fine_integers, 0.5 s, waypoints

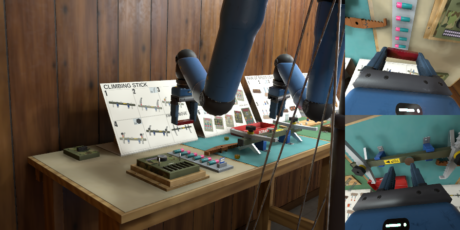R 378 -425 965, 15 -10 -98, 2 99 -10, 42. L 511 -3 970, 4 -2 -100, 8 100 -2, 79. Base. Camera -431 922 1226, 72 -67 -18, -67 -74 2
37760,-42468,96484,144,29893,-1525,4178,51092,-339,97043,1171,30980,-341,7881,0,0,0

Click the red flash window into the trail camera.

37742,-42498,96479,147,29891,-1534,4178,46575,16079,94951,-161,30434,-206,6920,9,3,-3
